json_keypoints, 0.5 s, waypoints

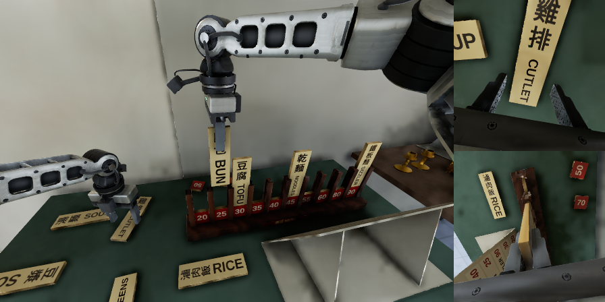R 486 -78 298, 1 0 -100, 100 -1 1, 10. L 543 212 38, 0 0 -100, -28 -96 0, 66. Base. Camera 128 -19 496, 84 -18 -51, -21 -98 0
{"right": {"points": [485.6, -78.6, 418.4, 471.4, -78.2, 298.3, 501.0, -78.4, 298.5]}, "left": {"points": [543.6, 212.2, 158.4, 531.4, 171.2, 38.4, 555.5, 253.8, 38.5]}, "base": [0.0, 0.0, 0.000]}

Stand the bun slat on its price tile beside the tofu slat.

{"right": {"points": [486.1, -78.1, 387.2, 476.7, -77.6, 267.2, 496.7, -77.8, 267.3]}, "left": {"points": [541.7, 212.8, 140.6, 529.5, 171.8, 20.5, 553.6, 254.4, 20.7]}, "base": [-0.3, 0.1, 0.000]}
